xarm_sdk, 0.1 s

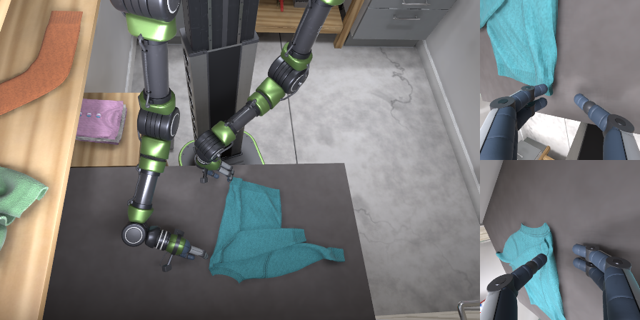R 508 -279 46, 33 49 -81, -45 -67 -59, 39, tips 0 -29 146, 12 27 147, -12 27 146. L 259 -108 41, 27 41 -87, -48 -73 -49, 40, tips 0 30 146, 12 -27 147, -12 -27 147. Base. Camera 688 -274 1186, -37 20 -91, 33 94 7
right.set_servo_cartesian([508.4, -279.2, 45.7, -143.6, 0.3, -33.8])
right.set_gripper_position(261)
right.move_thumb(0.0, -28.5, 145.5)
right.move_index(11.5, 27.3, 146.6)
right.move_middle(-11.5, 27.2, 146.4)
left.set_servo_cartesian([259.2, -108.0, 40.5, -150.7, 0.1, -33.5])
left.set_gripper_position(270)
left.move_thumb(0.0, 30.4, 145.6)
left.move_index(11.5, -27.0, 147.0)
left.move_middle(-11.5, -26.6, 146.9)
base.move(0.0, 0.0, 0.0)

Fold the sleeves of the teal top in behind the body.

right.set_servo_cartesian([495.7, -296.9, 77.9, -144.7, 0.2, -33.8])
right.set_gripper_position(280)
right.move_thumb(0.0, -30.0, 145.5)
right.move_index(11.5, 28.5, 146.6)
right.move_middle(-11.5, 28.1, 146.4)
left.set_servo_cartesian([256.2, -113.7, 67.5, -160.9, 0.3, -33.5])
left.set_gripper_position(286)
left.move_thumb(0.0, 30.2, 145.8)
left.move_index(11.5, -28.0, 147.0)
left.move_middle(-11.5, -29.1, 146.9)
